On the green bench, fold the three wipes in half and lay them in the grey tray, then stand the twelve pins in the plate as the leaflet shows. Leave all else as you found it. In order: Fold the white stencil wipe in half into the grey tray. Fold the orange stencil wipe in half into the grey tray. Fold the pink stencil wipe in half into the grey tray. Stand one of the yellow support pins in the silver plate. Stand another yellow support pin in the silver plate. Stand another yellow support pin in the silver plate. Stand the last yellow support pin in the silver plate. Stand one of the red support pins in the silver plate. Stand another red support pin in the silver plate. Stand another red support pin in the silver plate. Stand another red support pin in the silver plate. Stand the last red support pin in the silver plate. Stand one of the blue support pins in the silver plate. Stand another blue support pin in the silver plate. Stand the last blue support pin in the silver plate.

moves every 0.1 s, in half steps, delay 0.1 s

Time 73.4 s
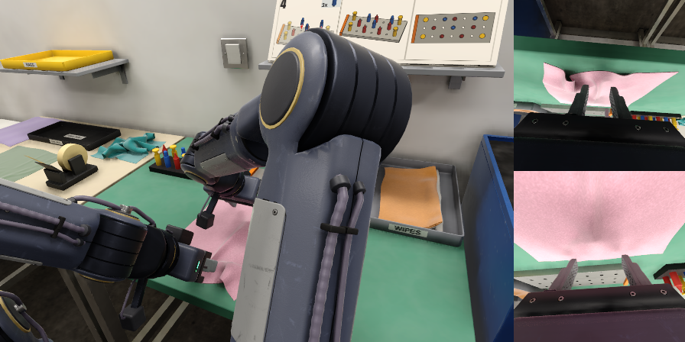C530 R488606397525582552410500543073e511520309 L467606356528576559410500543034e404507291

L500492498
hold
hold
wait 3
R500498498 L498500500
hold
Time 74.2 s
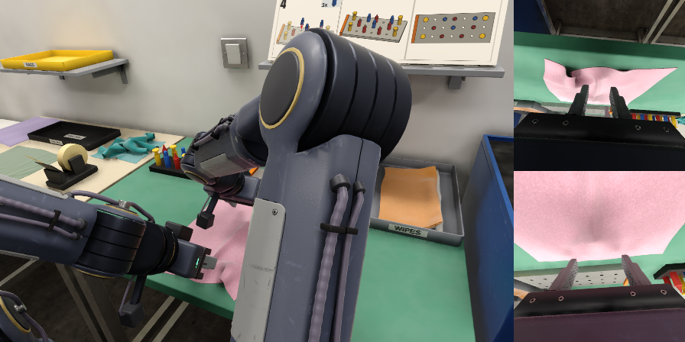C530 R488606397525582552410500543073e511520309 L467605356528575559410500543034e401506292

R500500500
R500500500
hold
R500498498500500500495
L504500501500500498500
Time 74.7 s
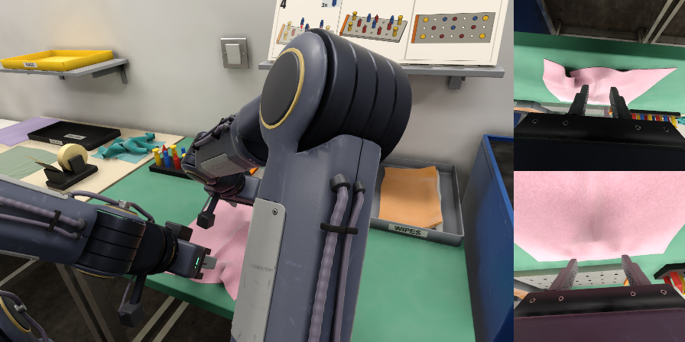C530 R488607397525582552410500543073e511520309 L467605356528575559410500543034e402506292

R500498500500500500485 L507502506
R502496500 L508502510
R502496500500500500474 L510504510502500500503
R502496502 L509506508
R502496502502500500493 L507506506502500498500
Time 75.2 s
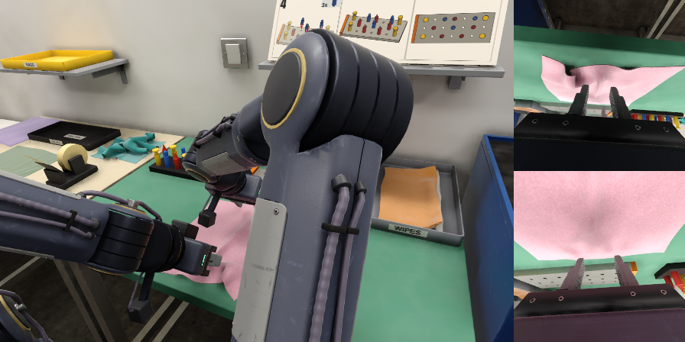C530 R489606397525582551410500543046e511520309 L469606358528575560410500543034e406507291

L505508503
R500498500 L502510500
R500498500 L500510500
L500510500
L498510498
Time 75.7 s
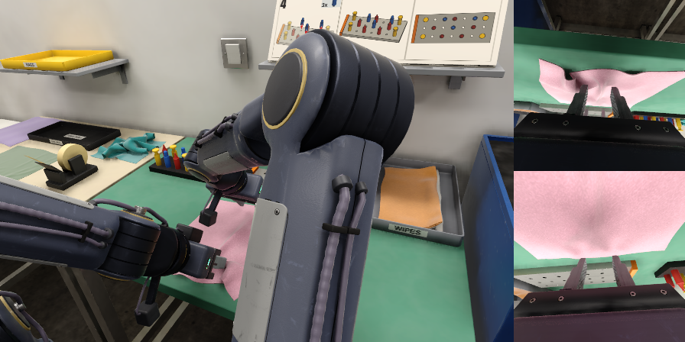C530 R489606398525582552410500543042e511520309 L470609359529574561410500543037e413508288

L498508498
L498504498
L500504498
L500504498500500500497
hold
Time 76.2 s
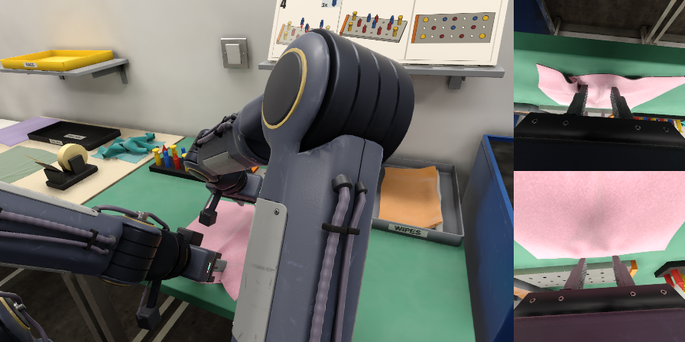C530 R489606398525582552410500543042e511520309 L470610359529574561410500543037e416509285

hold
L500502498498500500496
L498502500
hold
L498502500500502502503
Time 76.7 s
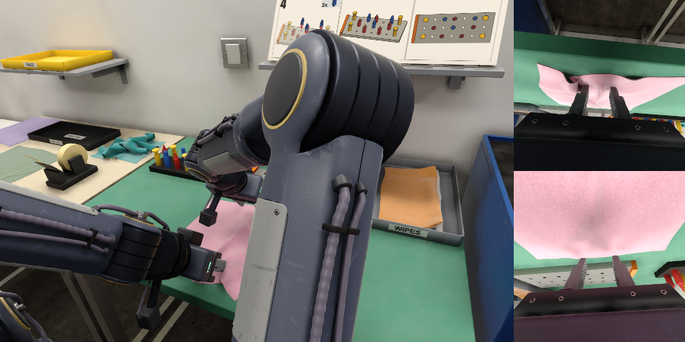C530 R489606398525582552410500543042e511520309 L470610359529574560410501543033e415509286

hold
L498502500500500500500
hold
L498502500500500500497
hold
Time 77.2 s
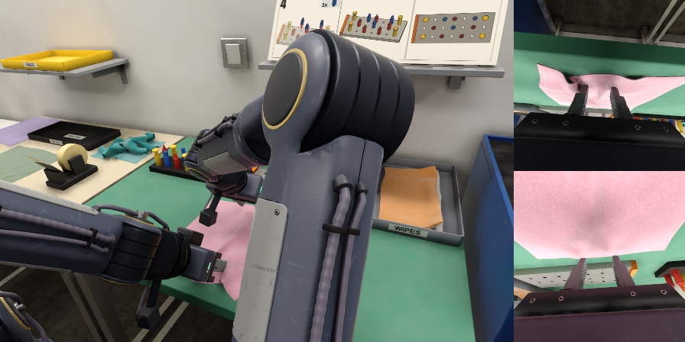C530 R489606398525582552410500543042e511520309 L470610359529574560410500544036e415509286

hold
hold
L498502498500500500493
hold
hold
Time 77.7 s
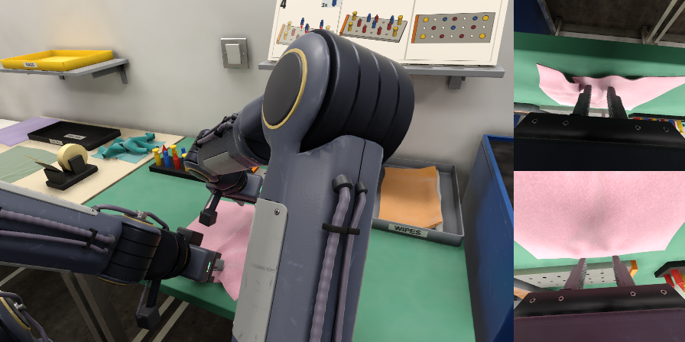C530 R489606398525582552410500543042e511520309 L470610359530574560410500544025e415509286

hold
L498504500500500500495
hold
hold
hold
L498504500500498502494
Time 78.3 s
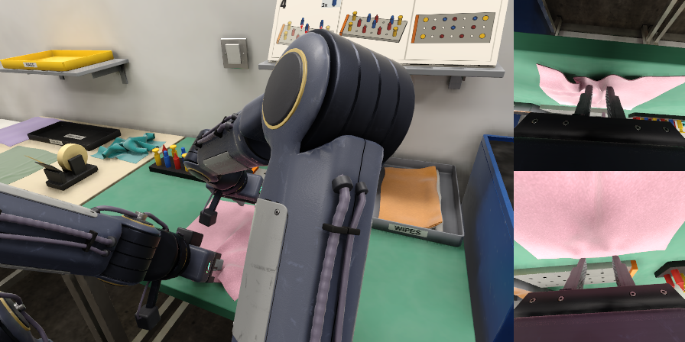C530 R489606398525582552410500543042e511520309 L470610359530574561410500544021e416510285

hold
hold
hold
L498504500498500500496
hold
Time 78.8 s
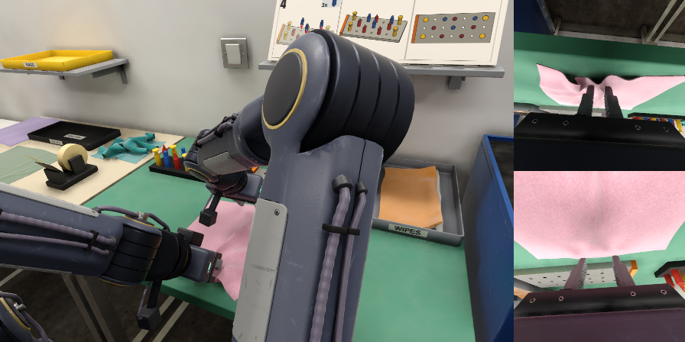C530 R489606398525582552410500543042e511520309 L470610359529574561410500543014e416510285

hold
hold
L498504500500500502493
L498504500500500502493
hold
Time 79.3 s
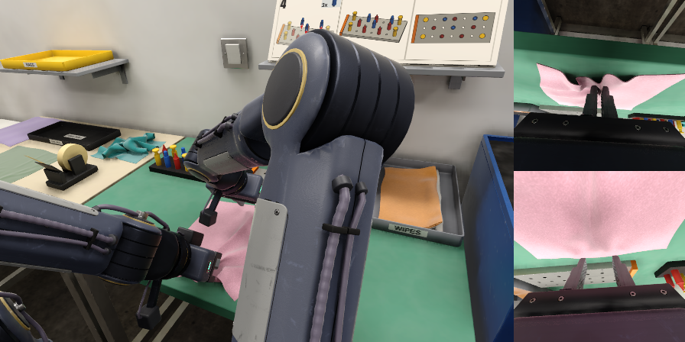C530 R489606398525582552410500543042e511520309 L470610359529574560410500543006e416509286

hold
hold
L498504500500500500490
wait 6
R498504498
R498508498500500500497
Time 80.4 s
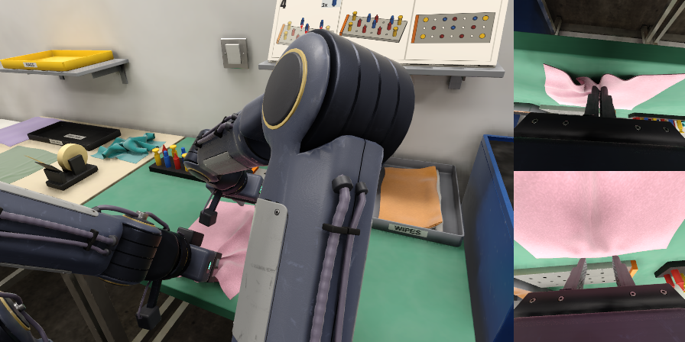C530 R489606398525582552410500543042e511520309 L470610359529574561410500543002e416510285

R499512496
R499516496
R498514498
R500510498
R500508498
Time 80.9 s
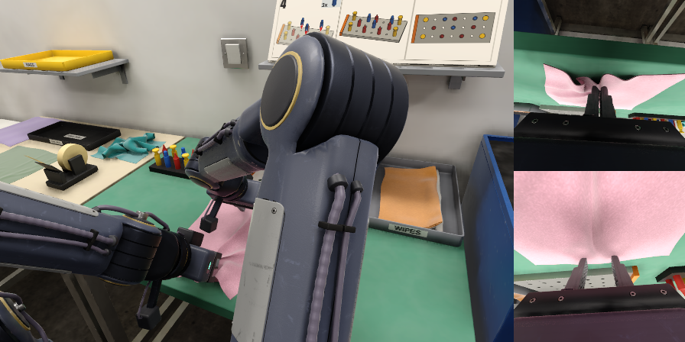C530 R489609397525582552410500543039e511521311 L470610359529574561410500543002e416510285

R500506498
hold
R500502500500500500497
R500502500498500500509
hold
